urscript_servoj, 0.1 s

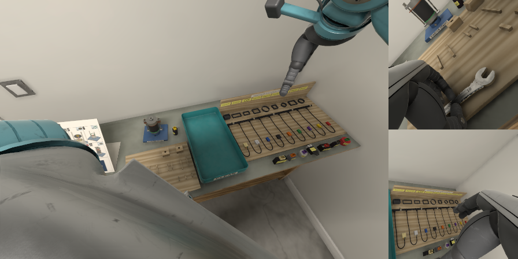R joints 90 5 -63 94 51 -112 73, 458 22 577, 0 0 -100, 100 0 0, 96, tips 15 -12 123, 21 106 124, 4 106 125. L joints -41 14 -14 95 -49 -48 101, 115 312 5, 0 1 -100, -65 -76 -1, 2, tips 18 -34 106, 18 -58 107, 7 -44 69. Torso joints 592. Base. Camera 75 41 782, 51 33 -79, 55 -84 0
servoj([1.5672, 0.0829, -1.0916, 1.6492, 0.8965, -1.9469, 1.2694]) # right
rq_move(0) # right
set_thumb([0.015, -0.012, 0.123]) # right
set_index([0.021, 0.106, 0.124]) # right
set_middle([0.004, 0.106, 0.125]) # right
servoj([-0.7236, 0.2380, -0.2439, 1.6573, -0.8565, -0.8423, 1.7696]) # left
rq_move(250) # left
set_thumb([0.018, -0.034, 0.106]) # left
set_index([0.018, -0.058, 0.107]) # left
set_middle([0.007, -0.044, 0.069]) # left
set_torso([0.592])
set_base([0.000, 0.000, 0.0000])

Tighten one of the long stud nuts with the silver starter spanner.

servoj([-0.7260, 0.2385, -0.2436, 1.6627, -0.8548, -0.8450, 1.7664]) # left
rq_move(255) # left
set_thumb([0.018, -0.037, 0.105]) # left
set_index([0.019, -0.055, 0.106]) # left
set_middle([0.007, -0.044, 0.066]) # left
